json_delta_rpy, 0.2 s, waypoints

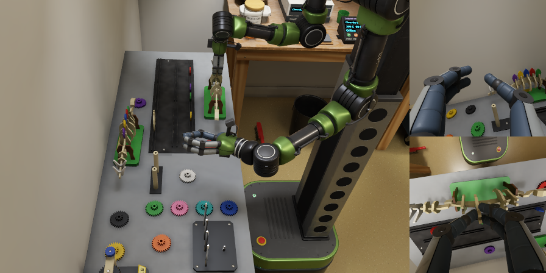R 401 -213 1011, 2 12 -99, 5 99 12, 0, tips 0 -6 145, 12 9 147, -12 10 146. L 526 280 1128, 99 -5 12, -1 -94 -34, 22, tips 0 20 145, 12 -19 147, -12 -19 147. Base. Camera 546 1059 1945, -6 -69 -72, -100 4 5

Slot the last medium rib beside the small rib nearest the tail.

{"right": {"position": {"x": 0.4, "y": 0.8, "z": -3.2}, "rotation": {"roll": 0.0, "pitch": 0.0, "yaw": -0.5}, "thumb": {"thumb_x": 0.0, "thumb_y": 20.0, "thumb_z": -11.0}, "index": {"index_x": 0.0, "index_y": -17.6, "index_z": -8.5}, "middle": {"middle_x": 0.0, "middle_y": -15.8, "middle_z": -7.6}}, "left": {"position": {"x": 0.3, "y": 0.0, "z": -0.1}, "thumb": {"thumb_x": 0.0, "thumb_y": 0.1, "thumb_z": 0.0}, "index": {"index_x": 0.0, "index_y": 0.1, "index_z": 0.1}, "middle": {"middle_x": 0.0, "middle_y": -0.1, "middle_z": 0.0}}, "base": {"forward": 0.0, "left": -0.2, "turn_left": 0.0}}
